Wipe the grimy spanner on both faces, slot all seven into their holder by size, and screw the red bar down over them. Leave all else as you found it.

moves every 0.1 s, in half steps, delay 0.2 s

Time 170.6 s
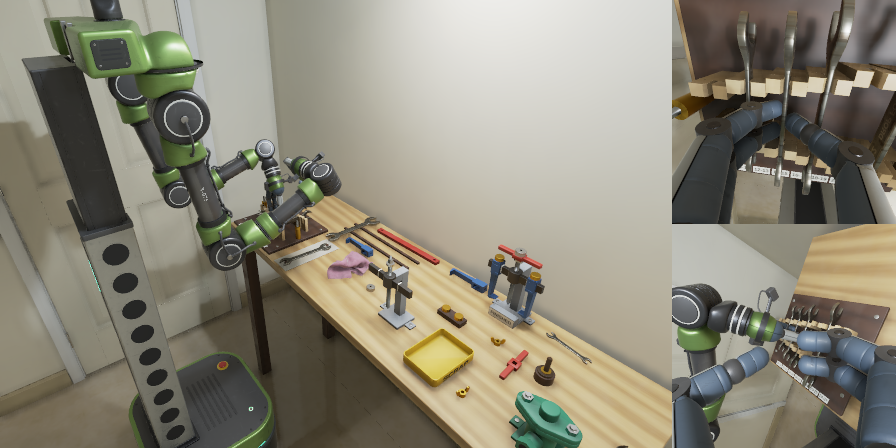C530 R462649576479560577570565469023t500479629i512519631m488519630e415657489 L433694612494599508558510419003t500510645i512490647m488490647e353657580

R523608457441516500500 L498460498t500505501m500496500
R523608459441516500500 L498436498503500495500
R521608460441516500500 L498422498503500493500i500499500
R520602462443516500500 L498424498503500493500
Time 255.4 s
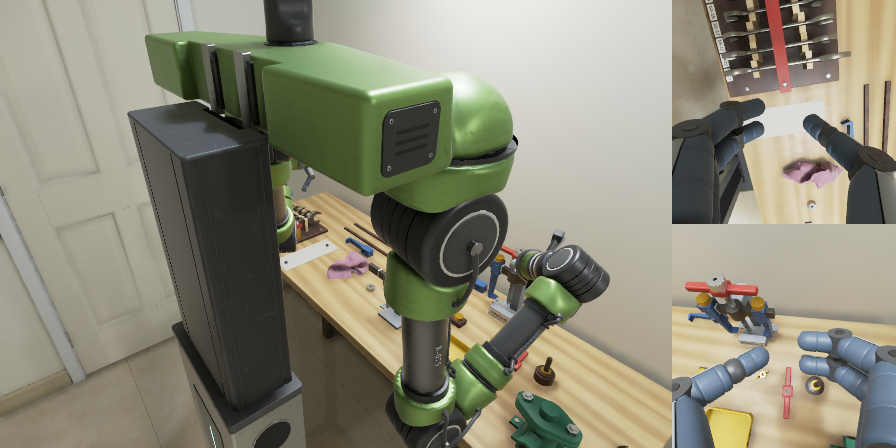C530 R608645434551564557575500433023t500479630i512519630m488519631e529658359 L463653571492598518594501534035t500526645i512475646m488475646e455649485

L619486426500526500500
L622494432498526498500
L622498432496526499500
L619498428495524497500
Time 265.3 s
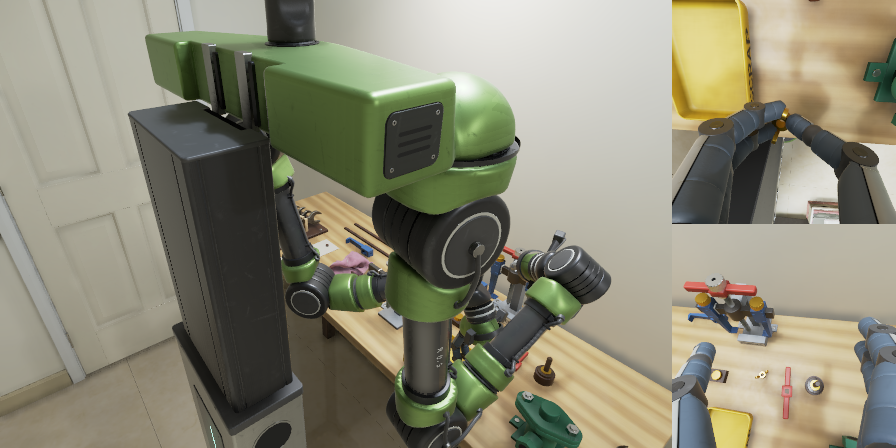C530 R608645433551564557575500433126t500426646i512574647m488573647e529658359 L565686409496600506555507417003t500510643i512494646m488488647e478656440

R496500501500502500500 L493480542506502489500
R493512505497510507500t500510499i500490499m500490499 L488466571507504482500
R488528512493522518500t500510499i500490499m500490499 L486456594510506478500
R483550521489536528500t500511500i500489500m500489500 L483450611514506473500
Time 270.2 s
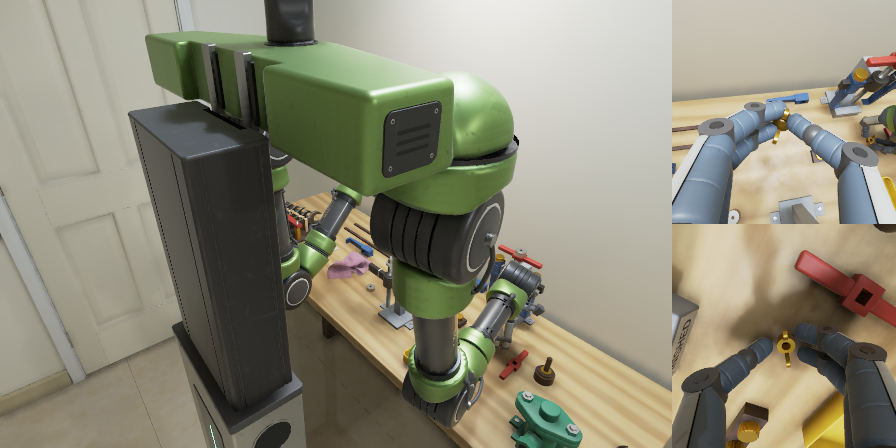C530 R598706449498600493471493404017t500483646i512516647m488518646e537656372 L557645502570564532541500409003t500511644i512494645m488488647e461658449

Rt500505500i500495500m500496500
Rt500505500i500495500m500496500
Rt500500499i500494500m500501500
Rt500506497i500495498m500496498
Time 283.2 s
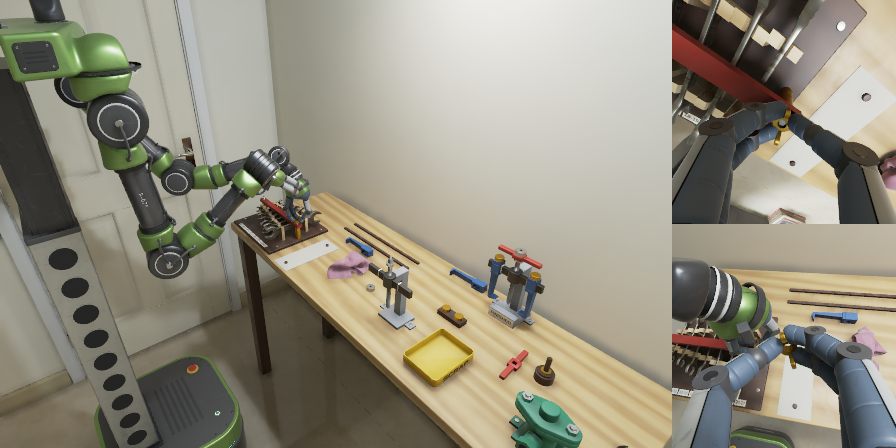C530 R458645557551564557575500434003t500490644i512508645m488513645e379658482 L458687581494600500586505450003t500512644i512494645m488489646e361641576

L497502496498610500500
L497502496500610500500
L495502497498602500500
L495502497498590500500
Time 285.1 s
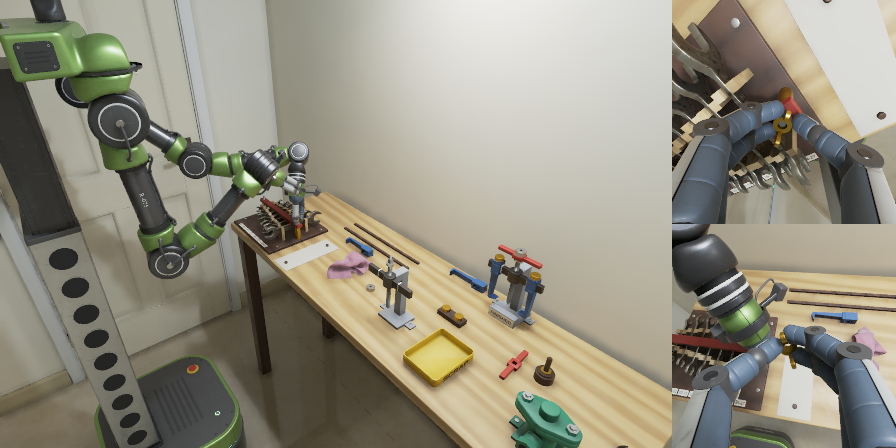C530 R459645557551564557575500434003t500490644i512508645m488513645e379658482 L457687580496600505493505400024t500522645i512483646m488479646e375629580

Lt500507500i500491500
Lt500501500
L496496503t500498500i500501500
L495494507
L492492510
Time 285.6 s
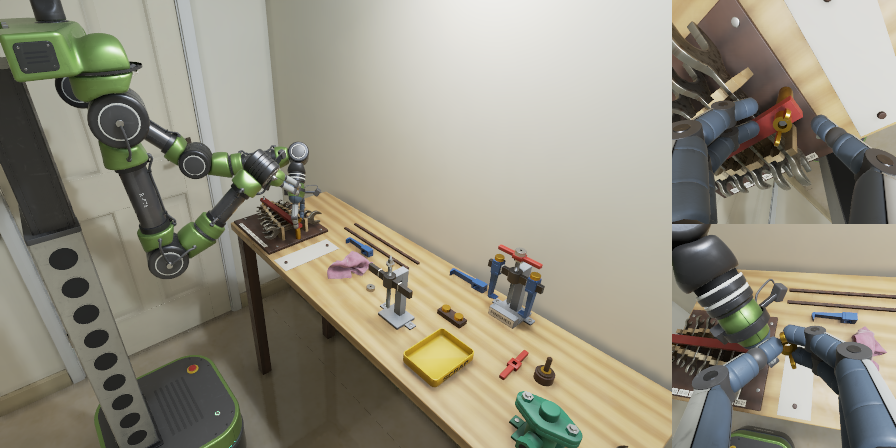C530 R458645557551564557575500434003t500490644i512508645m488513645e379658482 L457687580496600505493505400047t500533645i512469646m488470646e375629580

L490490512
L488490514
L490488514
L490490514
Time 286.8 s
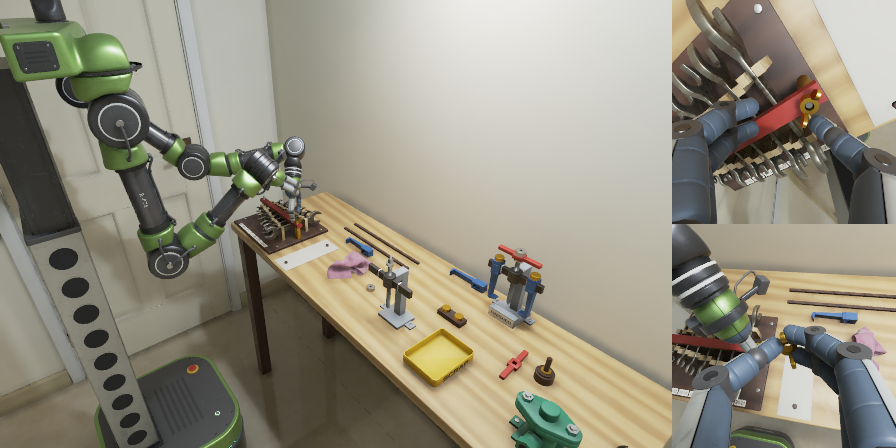C530 R458645557551564557575500434003t500490644i512508645m488513645e379658482 L453685587496600505493505400046t500532645i512469646m488470646e372631583

L529498527t500497500
L539498511t500496500
L544498496
L535498478
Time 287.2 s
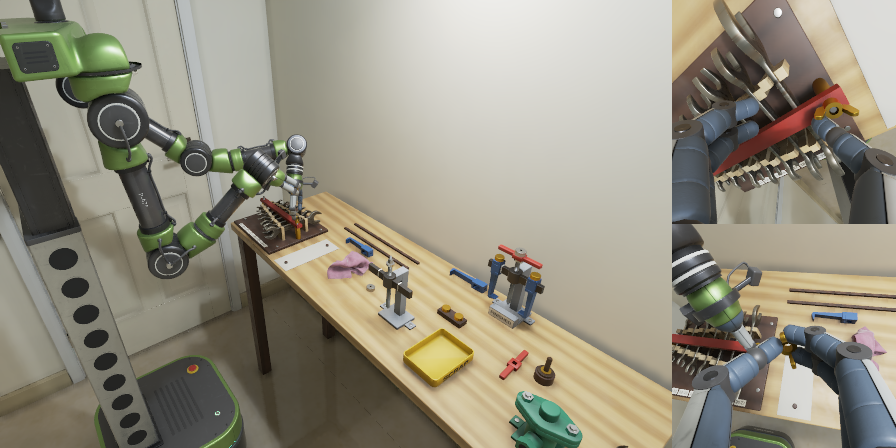C530 R458645557551564557575500434003t500490644i512508645m488513645e379658482 L457685593496600505492505400046t500532646i512469646m488470646e377625586

L524500463
L502500455
L484500454t500502500
L465500466t500504500
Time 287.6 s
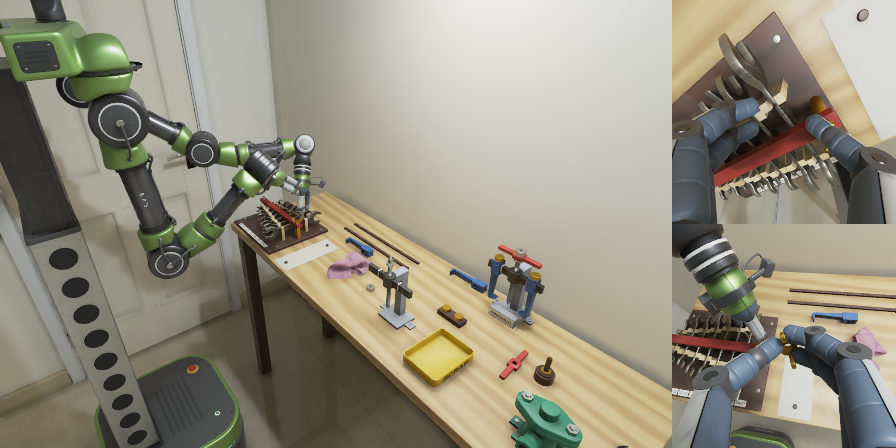C530 R459645557551564557575500434003t500490644i512508645m488513645e379658482 L462685589496600505492505400042t500528645i512469646m488470646e381621584

L456498479
L453498500t500505501
L456498518
L470500536t500502500
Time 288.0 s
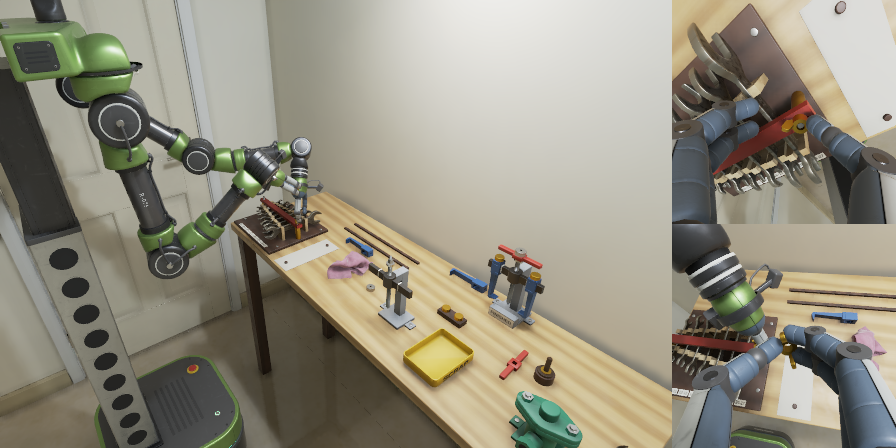C530 R459645556551564557575500434003t500490644i512508645m488513645e379658482 L457685584497600505493505400045t500532645i512469646m488470646e375629581

L485500543
L506500544t500498500
L521498537
L534498522t500495500
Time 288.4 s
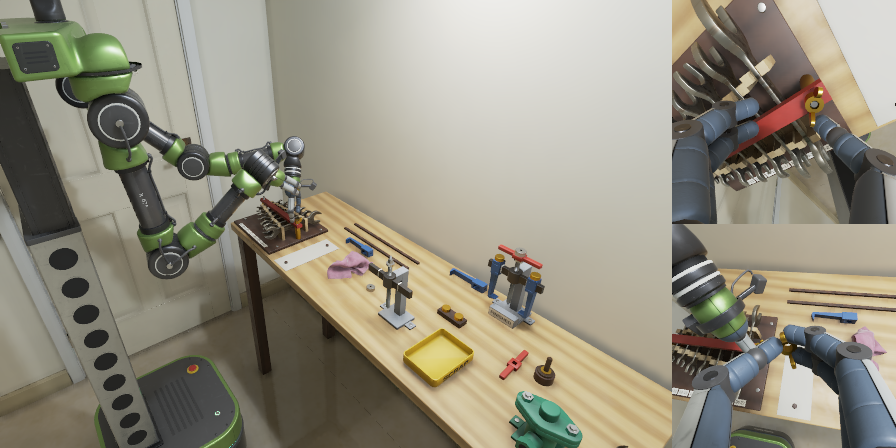C530 R458645556551564557575500434003t500490644i512508645m488513645e379658482 L454685590496600505493505400050t500536646i512469646m488470646e373630584

L542498507t500495499
L542498486t500496499
L533498470t500497499
L515498457
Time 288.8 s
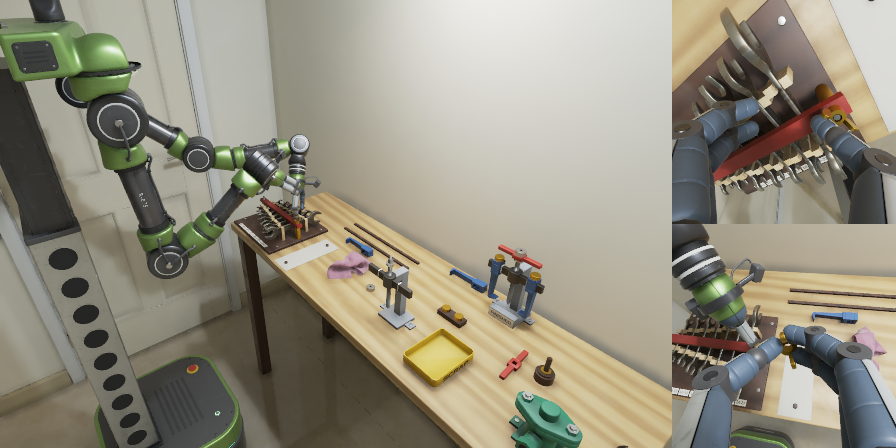C530 R458645557551564557575500434003t500490644i512508645m488513645e379658482 L460685592496600505492505400044t500531645i512469646m488470646e379623586

L498498454
L475500460t500503501
L461500472t500504501
L454500490t500505501
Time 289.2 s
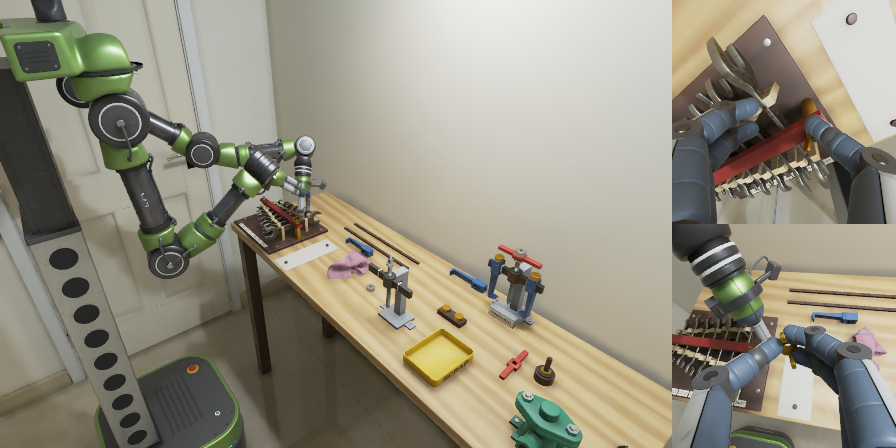C530 R459645557551564557575500434003t500490644i512508645m488513645e379658482 L461685586496600505493505400041t500528644i512469646m488470646e379624583

L453500508
L462500527t500503501
L475500541
L496498545
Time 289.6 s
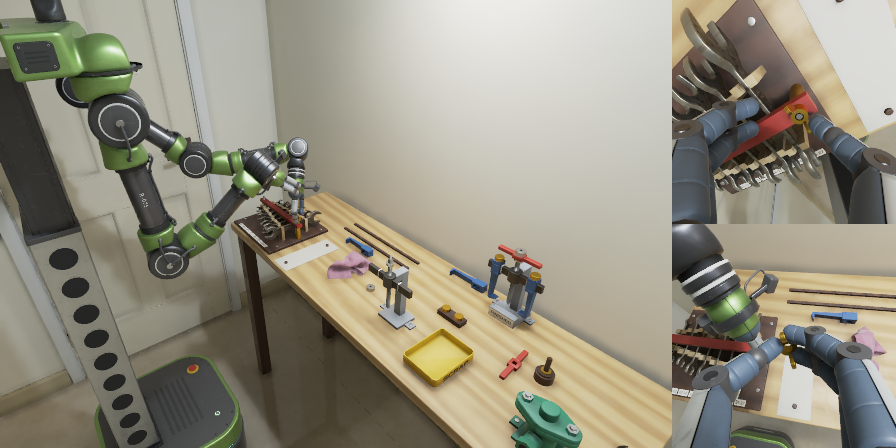C530 R459645556551564557575500434003t500490644i512508645m488513645e379658482 L455685585497600505493505400047t500533646i512469646m488470646e373631582

L512498543
L530498529t500497499
L539498515t500495499
L544498496t500495499
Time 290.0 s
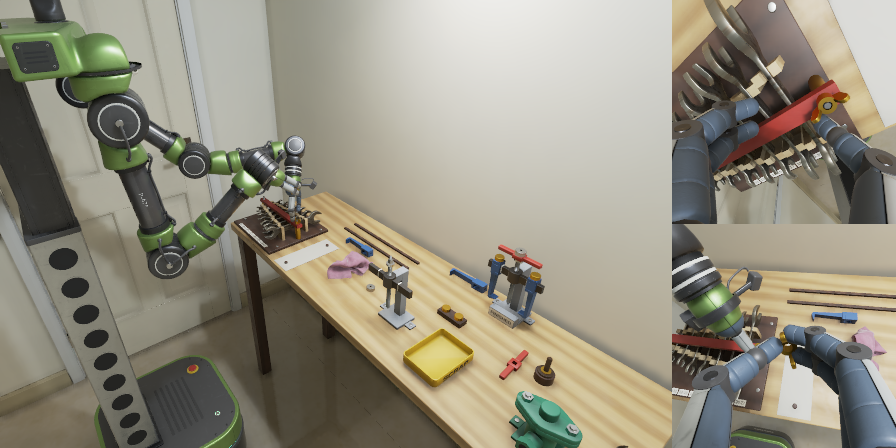C530 R458645557551564557575500434003t500490644i512508645m488513645e379658482 L454685592496600505492505400050t500536646i512469646m488470646e375628585

L539498479
L524498463
L506498456
L484500458
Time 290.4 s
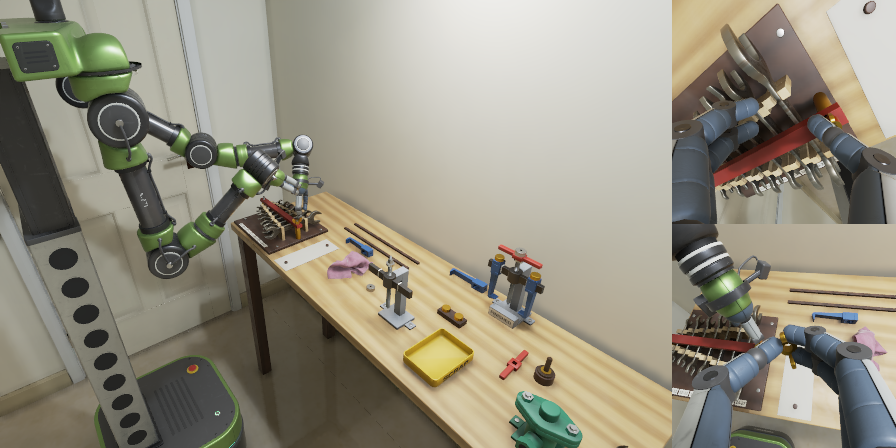C530 R459645557551564557575500434003t500490644i512508645m488513645e379658482 L462685591496600505492505400043t500529645i512469646m488470646e381621585

L470500467t500503501
L464500482t500504501
L464500492t500504501
L470500503t500504501
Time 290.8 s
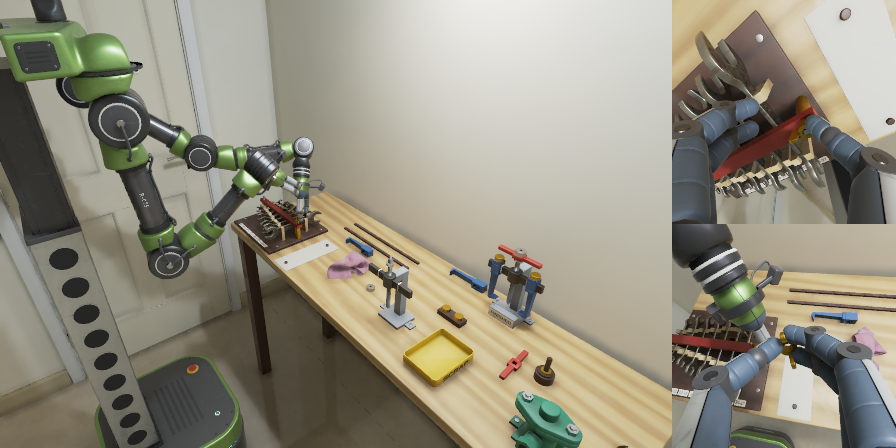C530 R459645557551564557575500434003t500490644i512508645m488513645e379658482 L460685585496600505493505400042t500529645i512469646m488470646e377626582

L471500507t500504500
L473500509t500504500
L477498510
L486498511t500499500
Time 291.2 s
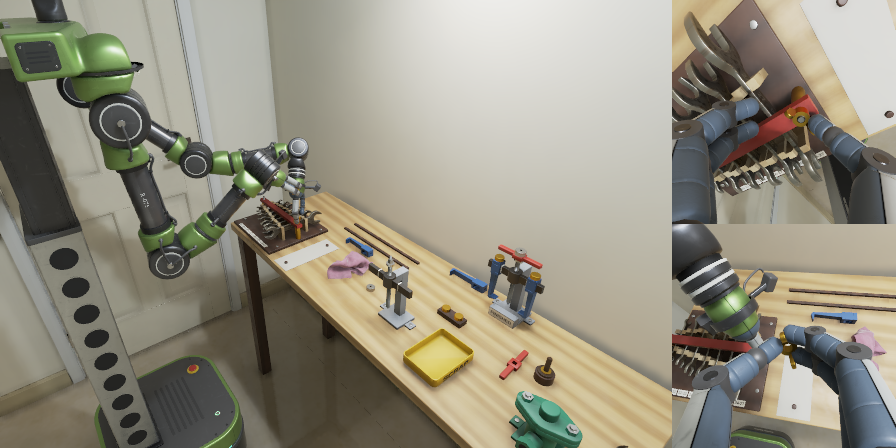C530 R459645556551564557575500434003t500490644i512508645m488513645e379658482 L456685585497600505493505400048t500534646i512469646m488470646e373630582

L490500512
L492500514t500496500
L491500516t500495499
Lt500493499
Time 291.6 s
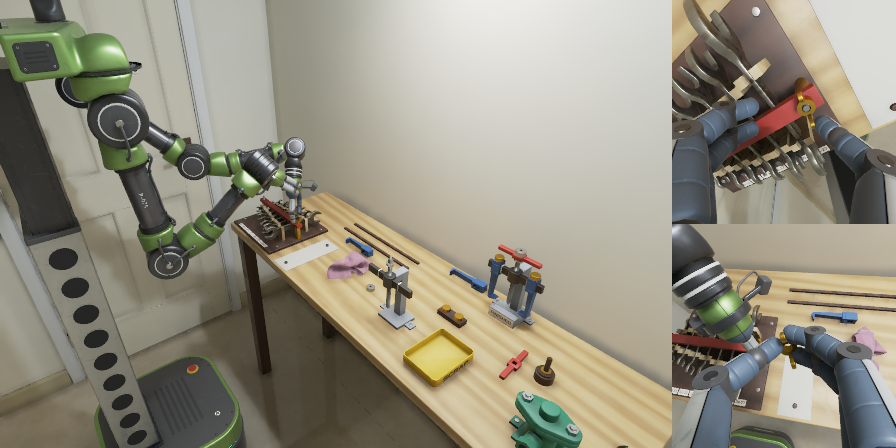C530 R458645556551564557575500434003t500490644i512508645m488513645e379658482 L454685586497600505493505400051t500537646i512469646m488470646e373631582

Lt500492499
Lt500490499
Lt500489499
Ri500480489m500472485 Lt500488498
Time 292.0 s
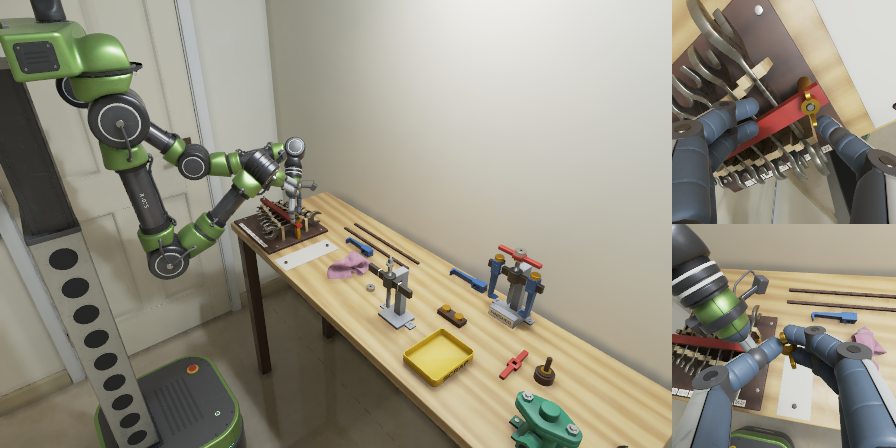C530 R459645556551564557575500434003t500490644i512508645m488513645e379658482 L454685586497600505493505400051t500538646i512469646m488470646e372631582

Lt500487498
Lt500487498
Lt500486498
Lt500486498
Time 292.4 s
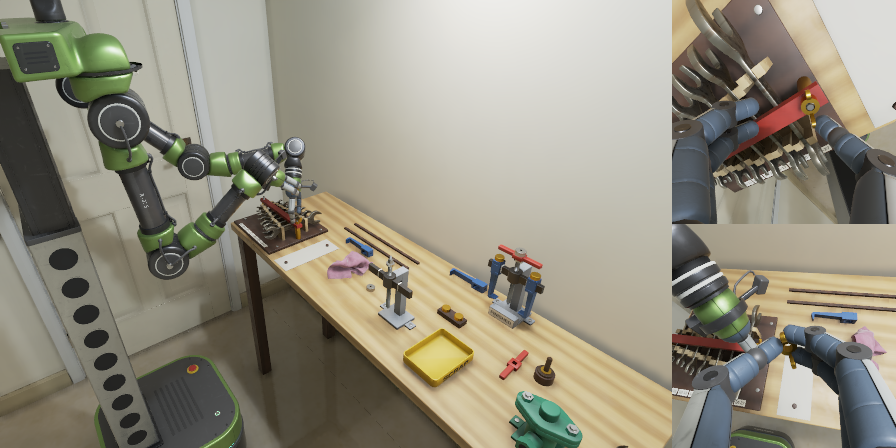C530 R459645556551564557575500434003t500490644i512508645m488513645e379658482 L454685586497600505493505400050t500536646i512469646m488470646e372631582

L494498511t500485498
L495498515t500485497
L493498518t500485497
L493498519t500485497
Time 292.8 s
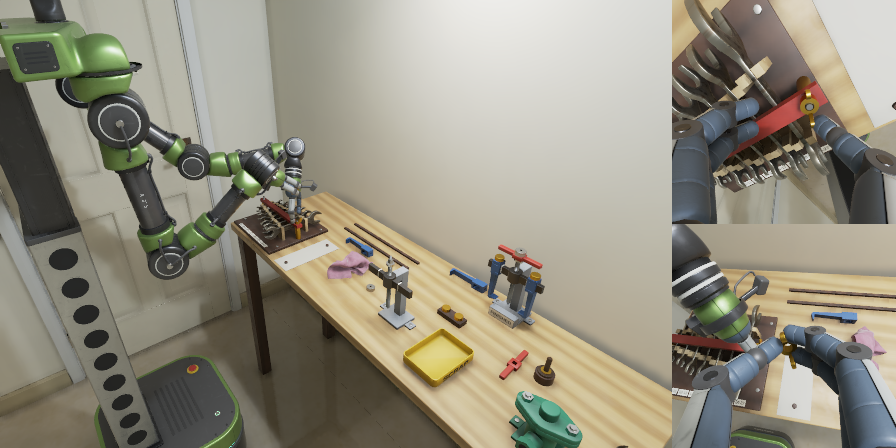C530 R459645556551564557575500434003t500490644i512508645m488513645e379658482 L454685586497600505493504400048t500534646i512469646m488470646e372631582

L493498519t500484497
hold
Lt500483496
Lt500482496
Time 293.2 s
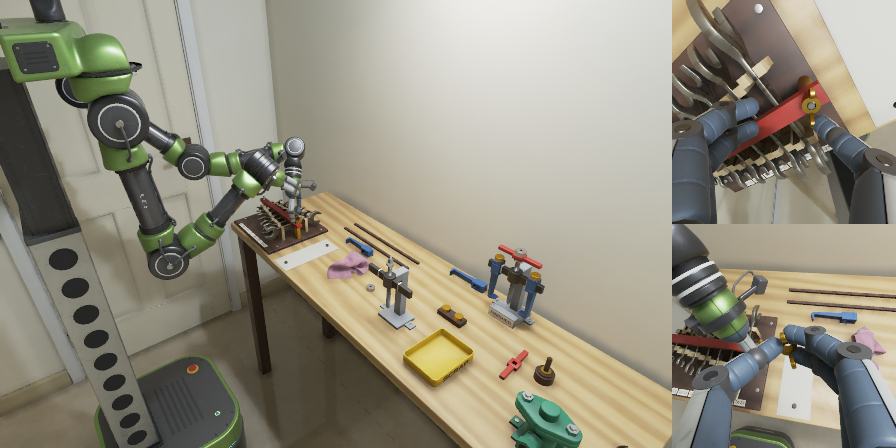C530 R459645556551564557575500434003t500490644i512508645m488513645e379658482 L454685587497600505492504400048t500535646i512469646m488470646e372631583

Lt500481496
hold
Lt500480495
L495500509
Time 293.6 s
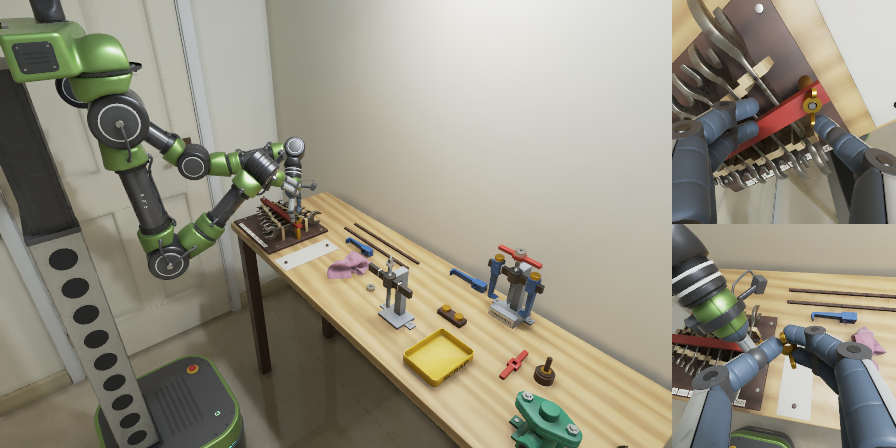C530 R459645556551564557575500434003t500490644i512508645m488513645e379658482 L454685587497600505492504400048t500535646i512469646m488470646e372631583

L496498503t500479495
L499496494
L503490491t500481495
L503472493503500491500
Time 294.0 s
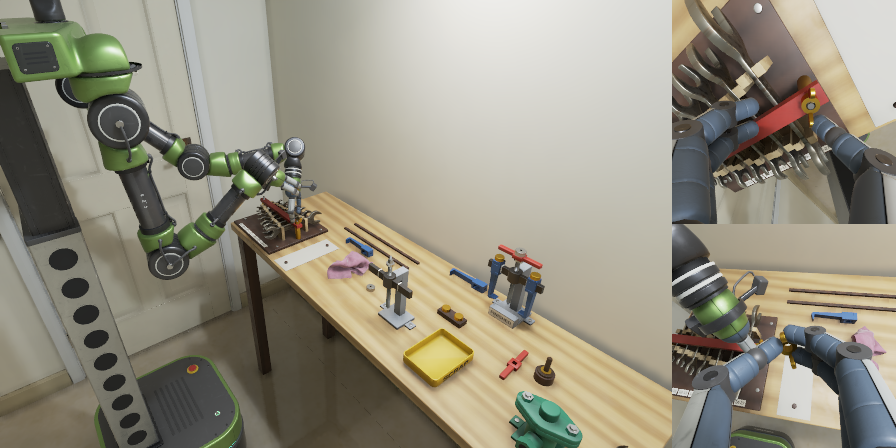C530 R459645556551564557575500434003t500490644i512508645m488513645e379658482 L454685586496600505493504400044t500530645i512469646m488470646e372631582

L500448500502500479500t500486496
L489420508506498464500t500489497
R494498503 L472406515506496456500t500504501
R487504519494496503500 L445410534508490454500t500514504
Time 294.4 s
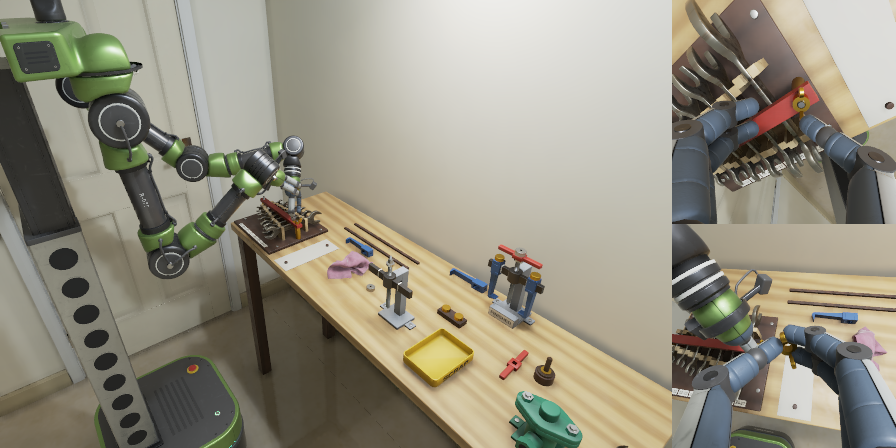C530 R459645557551564557575500434003t500490644i512508645m488513645e379658482 L454679585506600506494507400029t500515641i512469646m488470646e368635581

R476512539489490506500 L423424556507484458500t500514504
R463522567482484511500 L406446576506480464500t500510502
R451530590474478515500 L397460585505478471500
R444534607469474518500 L396470588505478473500
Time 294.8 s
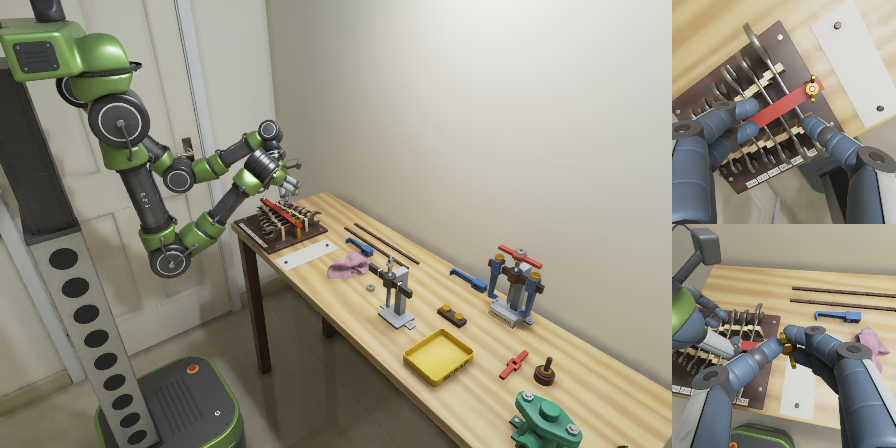C530 R456647562546569556578499437003t500490644i512508645m488513645e382658484 L444665593530595512503511401043t500529645i512469646m488470646e352646581

R441536616467472518500 L395472586505478473500
R455538622466470516500 L395472586506478475500
R471538625468472514500 L393472584506478475500
R494540627470472511500 L395472584506478475500
